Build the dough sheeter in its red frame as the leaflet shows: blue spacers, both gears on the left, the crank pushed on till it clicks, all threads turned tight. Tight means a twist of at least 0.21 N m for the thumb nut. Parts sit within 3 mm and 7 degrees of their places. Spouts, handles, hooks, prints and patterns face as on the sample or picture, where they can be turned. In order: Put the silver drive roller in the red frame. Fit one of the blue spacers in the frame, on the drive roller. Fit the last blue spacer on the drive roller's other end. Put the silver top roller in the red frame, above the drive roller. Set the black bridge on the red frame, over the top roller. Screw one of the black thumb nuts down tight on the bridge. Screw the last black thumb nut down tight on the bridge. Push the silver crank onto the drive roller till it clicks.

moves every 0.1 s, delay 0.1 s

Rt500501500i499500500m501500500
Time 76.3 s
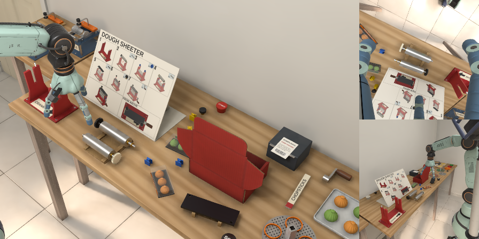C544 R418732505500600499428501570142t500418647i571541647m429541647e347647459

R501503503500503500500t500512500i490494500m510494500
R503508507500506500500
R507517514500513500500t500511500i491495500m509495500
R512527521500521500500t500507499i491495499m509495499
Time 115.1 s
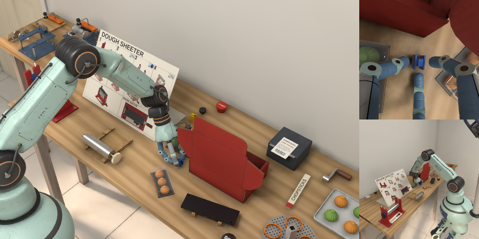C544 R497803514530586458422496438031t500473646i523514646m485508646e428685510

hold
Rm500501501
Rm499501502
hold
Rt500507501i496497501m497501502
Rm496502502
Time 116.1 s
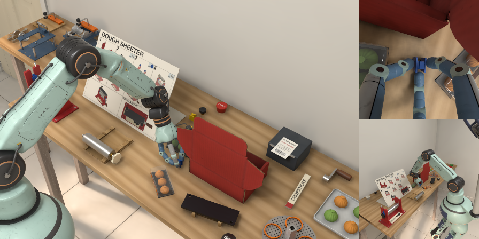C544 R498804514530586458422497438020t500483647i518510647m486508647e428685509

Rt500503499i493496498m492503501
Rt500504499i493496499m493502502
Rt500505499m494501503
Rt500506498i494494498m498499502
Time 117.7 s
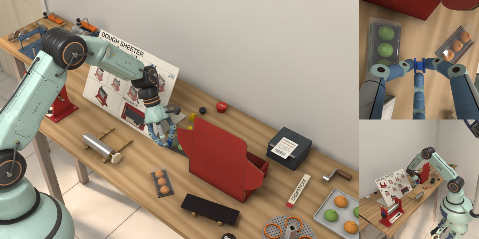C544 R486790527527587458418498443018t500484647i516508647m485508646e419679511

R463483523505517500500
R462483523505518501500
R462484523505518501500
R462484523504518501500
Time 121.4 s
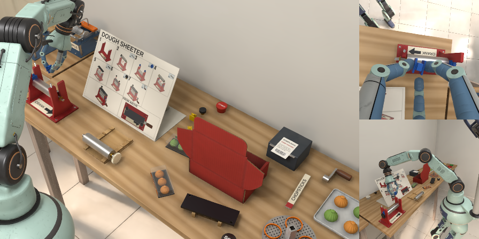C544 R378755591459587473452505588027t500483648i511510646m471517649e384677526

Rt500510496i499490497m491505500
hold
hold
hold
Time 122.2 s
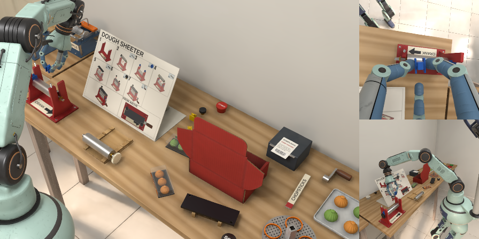C544 R378755591460587473452505588038t500484647i516509647m459523649e384677526

Ri492495496m491506499
Rt500504498i493493496m491505498
Rt500507498i495492497m492504498
Rt500510497i498491498m495503499
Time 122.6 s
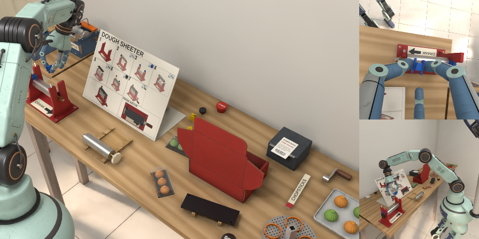C544 R378755591460587473452505588045t500481647i511509646m449530647e384677526

hold
hold
Rt500502499i501498499
Rt500502499i500497498
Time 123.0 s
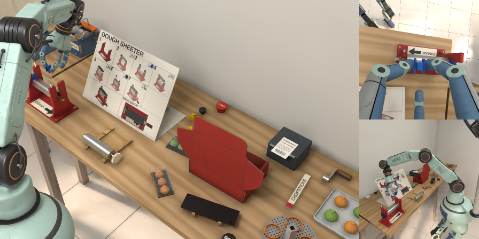C544 R378755591460587473452505588048t500484647i514509648m445532647e384677526

Rt500503499i499496498
R500501500t500504499i497494497
R500504500t500505499i495493497
R500508500t500505498i493492496
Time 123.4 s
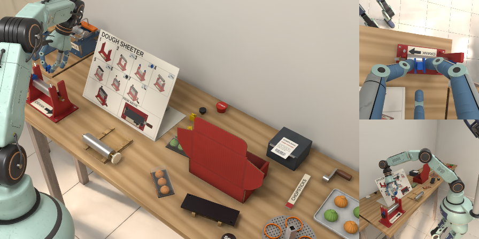C544 R378755591460587473452505588049t500484647i516509647m445532647e384677527

R500511500
R500510500
R500506500
hold
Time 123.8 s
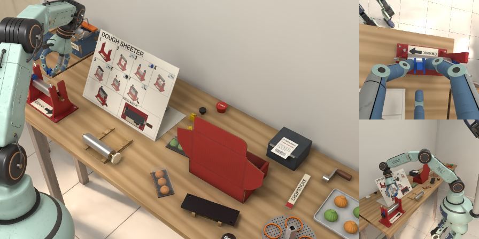C544 R378759591459587472452505588048t500484647i515508647m445532647e384678527

hold
hold
R502501498499502498500
R504502496497503497500
R506503493495504495500
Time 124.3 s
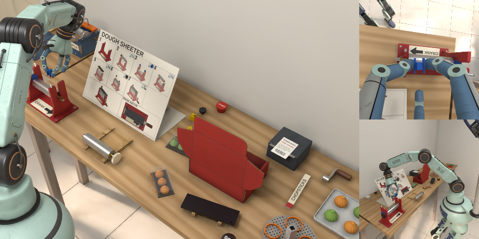C544 R379760591461588472454507588048t500484647i515508647m445532647e384678527

R509505491493506493500
R508508492493505493500
R506512494495504495500
R503513497497502497500
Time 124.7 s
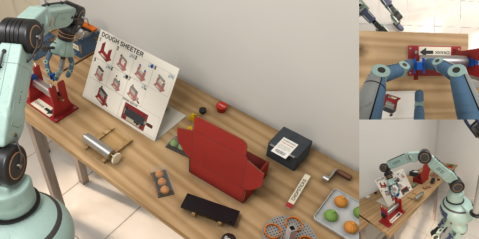C544 R382762587466588467461519590048t500484647i515508647m445532647e384678528

R501513499
R500511500
R500509500
R500506500
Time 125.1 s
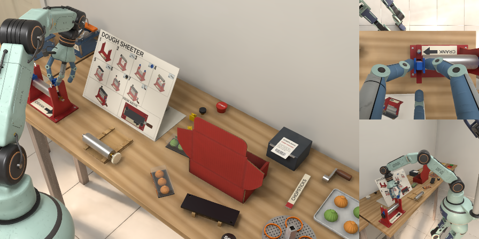C544 R383768587467588465463522590048t500484647i515508647m445532647e385680529

R500503500
hold
R500501500
hold
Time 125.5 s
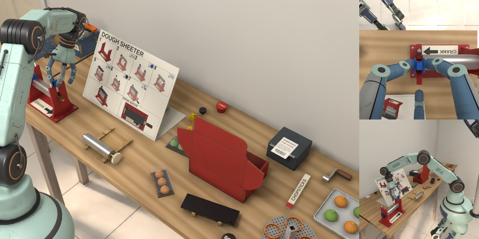C544 R383769587467588466463522590048t500484647i515508647m445532647e385680529

hold
R500502500
R500506500
R500513500
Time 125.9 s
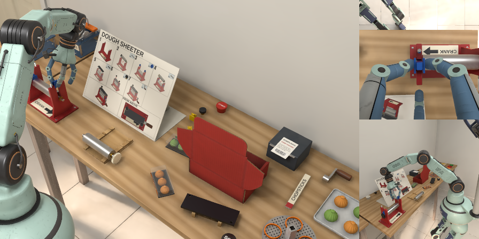C544 R383770587467588466463522590048t500484647i515508647m445532647e385681530

R500518500
R500519500
R500518500
R500514501
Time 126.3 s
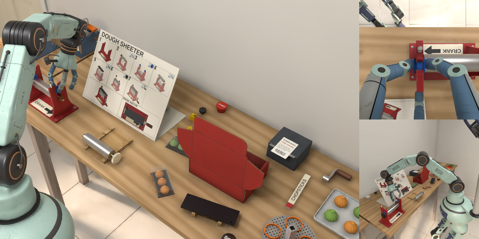C544 R383777586467588465463522590048t500484647i515508647m445532647e385683531

R500508501
R500504500
hold
Rt500502499i496500500
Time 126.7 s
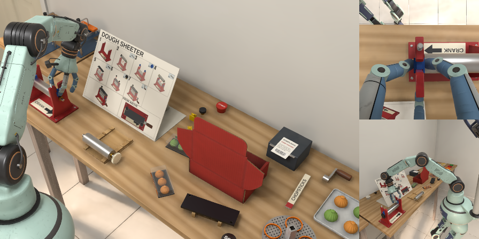C544 R383780587467588466463521590049t500483647i515508647m445532647e385685533

Rt500503499i494500500
Rt500493499i505504500
Rt500493499i504503499
Rt500494498i505502499
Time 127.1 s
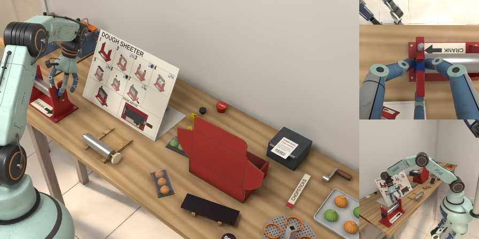C544 R383780587467588466463521590052t500480647i516509647m445532647e385685533

Rt500491500i505502499
Rt500488501i505502499
Rt500487502i507504501
Rt500487501i508506502
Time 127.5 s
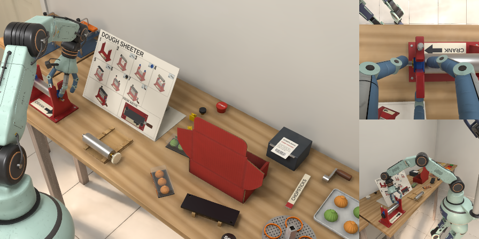C544 R383780587467588466463522590063t500469647i522511645m445532647e385685533

Rt500487500i509506502
Rt500488500i508506501
Rt500490499i507505500
Ri507505500
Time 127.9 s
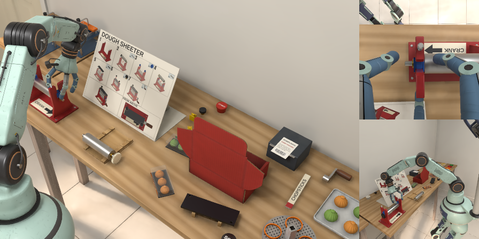C544 R383780587467588466463522590081t500454647i531517647m445532647e385685533

Ri507505500
Ri508504500
R500499500t500502500i506504499m505497500
R500494500t500502500m510494500
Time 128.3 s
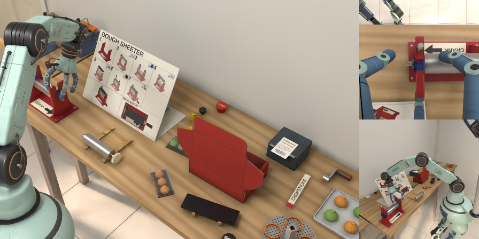C544 R383780587467588466463522590090t500449646i539523647m445532647e385685533

R500487500
R500475500t500501500i500499500m500499500
R500464499t500507499i492495499m505497500
R502461497500501499500t500500501i501500500
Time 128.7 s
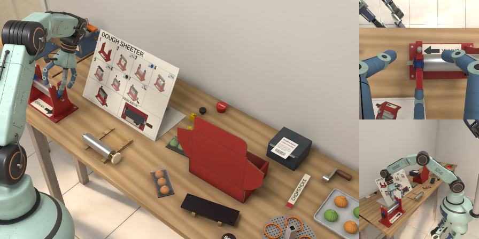C544 R383772587467588466463521590085t500451646i542524647m453527647e385682531

R506464494500503498500t500504500i495497500m508495500
R514475486500507496500t500496501i504503501m502499500
R521487478500511493500t500498500i503502500
R526496473501513491500
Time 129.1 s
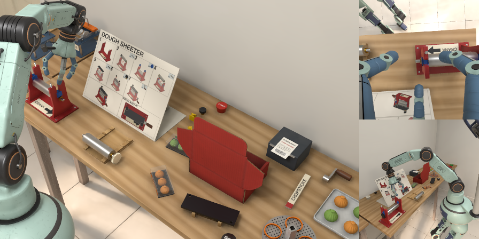C544 R387759582469590469471523593078t500453647i539523647m458524647e385674524

R528502470501515490500
R527508468501516490500
R526512467501515490500
R525514469502515490500
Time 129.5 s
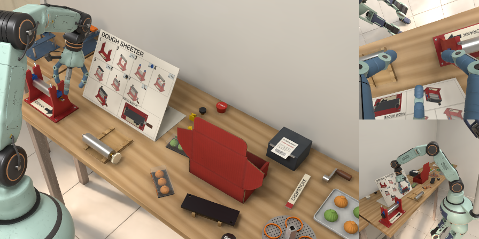C544 R399761569476594477496523597082t500451647i542524647m458524647e386664512

R524516469502516491500
R523518469502516491500
R522519470503516491500
R522521469503516492500
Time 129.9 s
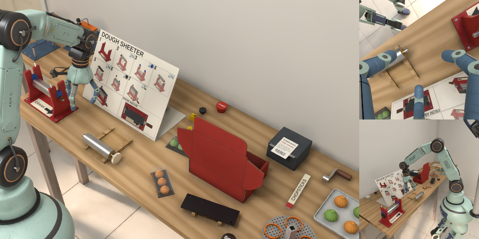C544 R409769555485598485523518596082t500451647i542525647m458524647e386658502

R521520470503516493500
R522521470504517492500
R522521470504516492500
R521520471504515494500
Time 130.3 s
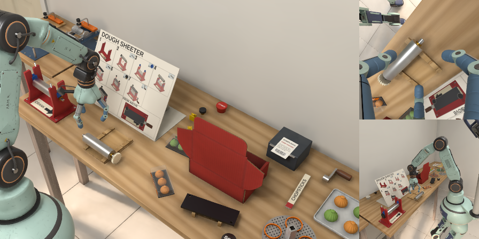C544 R419778542493600493547509588082t500451647i542525647m458524647e387655496

R519518474504514495500
R515513480503511495500
R510508487502507497500
R504504494501504498500
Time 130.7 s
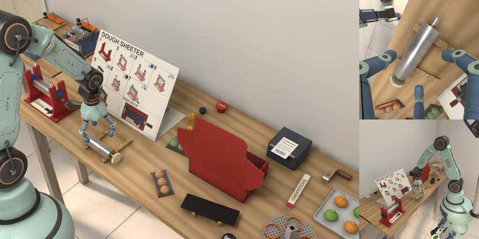C544 R426785532499600500563501577082t500451647i542525647m458524647e389654493

R501501499500501499500
R500500500
hold
R500502500
R499510499
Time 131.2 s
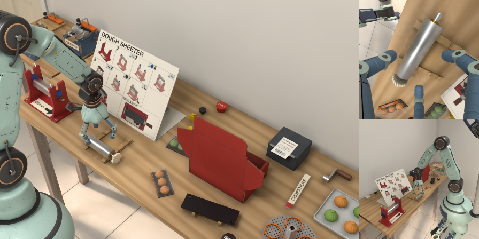C544 R427785531500600500565500576082t500451647i542525647m458524647e390654493

R499519498500499501500
R499522499
R500521500500500500500
R500519500
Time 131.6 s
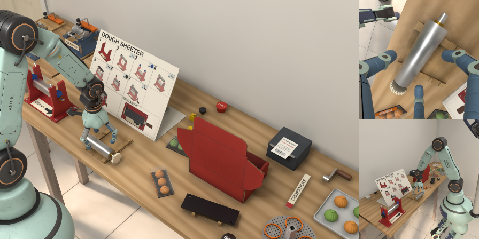C544 R427792531499600500564500577082t500451647i542525647m458524647e393656497

R500517500
R500512500
R500507500
R500503500
